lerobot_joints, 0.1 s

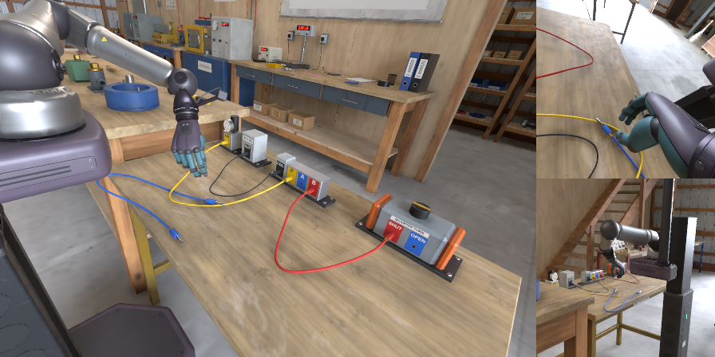R joints -73 79 -72 122 55 58 103, 367 -22 117, 23 -7 -97, -64 -76 -10, 18, tips 15 31 124, 24 63 125, 6 63 125, -10 41 66, -22 39 60. Torso joints 771. Base. Camera 53 -588 460, 62 61 -49, 73 -68 9
{"j1.pos": -72.9, "j2.pos": 79.3, "j3.pos": -72.0, "j4.pos": 122.4, "j5.pos": 55.2, "j6.pos": 58.4, "j7.pos": 103.1, "grip.pos": 18, "thumb_x.pos": 15.1, "thumb_y.pos": 30.5, "thumb_z.pos": 124.0, "index_x.pos": 23.7, "index_y.pos": 63.2, "index_z.pos": 125.2, "middle_x.pos": 6.3, "middle_y.pos": 62.8, "middle_z.pos": 125.0, "ring_x.pos": -9.7, "ring_y.pos": 40.6, "ring_z.pos": 65.8, "little_x.pos": -21.5, "little_y.pos": 39.3, "little_z.pos": 59.5, "t1.pos": 770.8, "forward.pos": 0.0, "left.pos": 0.0, "turn_left.pos": 0.0}

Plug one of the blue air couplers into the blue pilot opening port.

{"j1.pos": -72.6, "j2.pos": 81.3, "j3.pos": -65.6, "j4.pos": 119.6, "j5.pos": 54.0, "j6.pos": 66.1, "j7.pos": 109.1, "grip.pos": 18, "thumb_x.pos": 15.1, "thumb_y.pos": 30.6, "thumb_z.pos": 124.0, "index_x.pos": 23.7, "index_y.pos": 63.2, "index_z.pos": 125.2, "middle_x.pos": 6.3, "middle_y.pos": 62.8, "middle_z.pos": 125.0, "ring_x.pos": -9.7, "ring_y.pos": 40.6, "ring_z.pos": 65.5, "little_x.pos": -21.1, "little_y.pos": 39.5, "little_z.pos": 58.8, "t1.pos": 770.8, "forward.pos": 0.0, "left.pos": 0.0, "turn_left.pos": 0.0}
